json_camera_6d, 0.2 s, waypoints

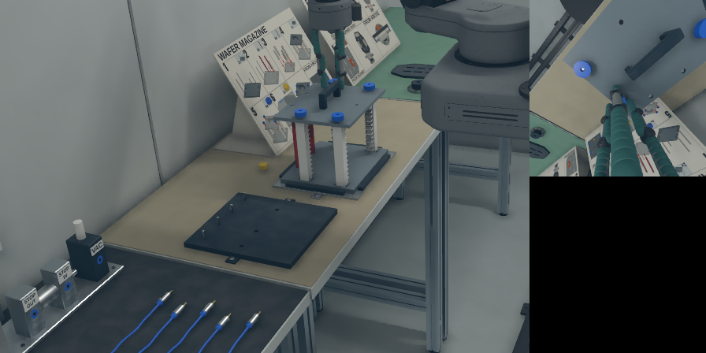R 168 -231 1895, 10 89 45, -48 44 -76, 35. Base. Camera 841, -10 -89 -45
{"arm": {"position": [0.168, -0.231, 1.895], "rotation": [0.873, 0.137, -0.469, -0.478, 0.437, -0.762], "gripper": 0.035}, "base": [0.000, 0.000, 0.000]}

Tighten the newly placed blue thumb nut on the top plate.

{"arm": {"position": [0.168, -0.231, 1.895], "rotation": [0.889, 0.121, -0.442, -0.447, 0.442, -0.778], "gripper": 0.035}, "base": [0.000, 0.000, 0.000]}
